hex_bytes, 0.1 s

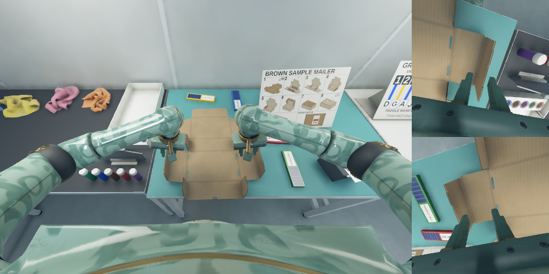R 168 541 303, 19 98 2, -98 19 -2, 42. L -149 543 296, -19 98 0, -98 -19 -2, 29. Base. Head 0 55. Camera 666, 0 82 57, 100 0 0

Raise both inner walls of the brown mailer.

7F28217CB7887CF70289E87980A7DC8647D98D790A800800800800800
